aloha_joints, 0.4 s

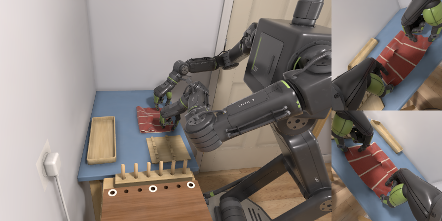R joints 1 56 -18 111 54 -52 -3, 412 -294 15, 0 -1 -100, 86 50 0, 17, tips 15 25 124, 15 69 126, 6 43 74, -10 41 65, -21 39 59. L joints 54 -1 -95 95 16 -90 91, 380 -125 15, 1 0 -100, -99 11 -1, 17, tips 15 -24 124, 15 -69 126, 7 -44 75, -10 -40 66, -21 -39 60. Torso joints 433. Base. Camera 423 676 565, -3 -86 -50, -100 -1 7
[0.946, -0.013, -1.655, 1.652, 0.287, -1.569, 1.588, 0.18, 0.015, -0.024, 0.124, 0.015, -0.069, 0.126, 0.007, -0.044, 0.075, -0.010, -0.040, 0.066, -0.021, -0.039, 0.060, 0.018, 0.977, -0.315, 1.944, 0.943, -0.908, -0.056, 0.17, 0.015, 0.025, 0.124, 0.015, 0.069, 0.126, 0.006, 0.043, 0.074, -0.010, 0.041, 0.065, -0.021, 0.039, 0.059, 0.433, 0.000, 0.000, 0.000]

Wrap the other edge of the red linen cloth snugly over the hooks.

[0.943, -0.013, -1.657, 1.646, 0.291, -1.566, 1.586, 0.02, 0.016, -0.033, 0.123, 0.017, -0.058, 0.124, 0.007, -0.044, 0.070, -0.010, -0.040, 0.062, -0.020, -0.039, 0.056, 0.019, 0.975, -0.320, 1.938, 0.944, -0.911, -0.059, 0.17, 0.015, 0.025, 0.124, 0.015, 0.068, 0.125, 0.006, 0.043, 0.074, -0.010, 0.041, 0.066, -0.021, 0.039, 0.059, 0.433, 0.000, 0.000, 0.000]
